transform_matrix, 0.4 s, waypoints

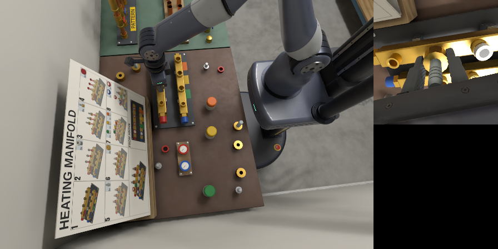R 544 -27 109, -1 1 -100, 12 -99 -1, 34. Base. Camera 507 369 801, -6 -31 -95, -99 12 3
matrix: 0.992 0.124 -0.006 0.544 0.124 -0.992 0.005 -0.027 -0.005 -0.006 -1.000 0.109; gripper: 0.034
base: 0.000 0.000 0.000

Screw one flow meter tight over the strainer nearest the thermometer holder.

matrix: 0.690 -0.724 -0.006 0.545 -0.724 -0.690 0.001 -0.027 -0.004 0.004 -1.000 0.109; gripper: 0.025
